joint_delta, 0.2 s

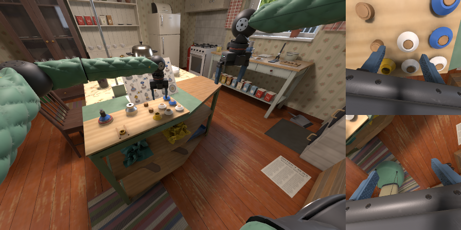R joints -15 126 23 119 123 -78 37, 602 -400 1053, 0 0 -100, 0 -100 0, 110. L joints 100 16 -98 85 -81 86 -112, 820 -91 880, 0 0 -100, 0 -100 0, 72. Torso joints 488. Camera 140 -23 1262, 77 -18 -62, -23 -97 0

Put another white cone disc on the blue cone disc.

R500500500500500500501500 L486489495491487487503500
